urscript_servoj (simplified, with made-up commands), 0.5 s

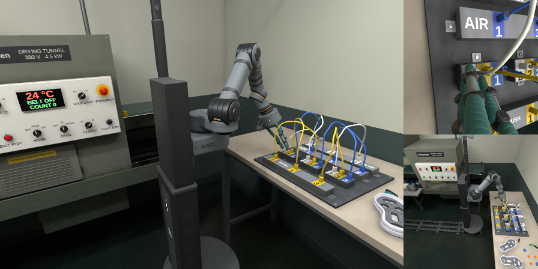R joints 85 -115 39 115 -72 36 32, 476 -87 919, 37 -33 -87, 61 -62 49, 16. Torso joints 793. Base. Camera -355 -874 1385, 39 86 -34, 90 -43 -5
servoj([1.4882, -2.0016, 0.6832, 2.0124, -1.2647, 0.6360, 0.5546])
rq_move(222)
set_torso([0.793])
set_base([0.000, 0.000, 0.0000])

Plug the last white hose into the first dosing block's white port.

servoj([1.4981, -1.9898, 0.7392, 1.9884, -1.2747, 0.5923, 0.5761])
rq_move(255)
set_torso([0.792])
set_base([0.000, 0.000, -0.0001])
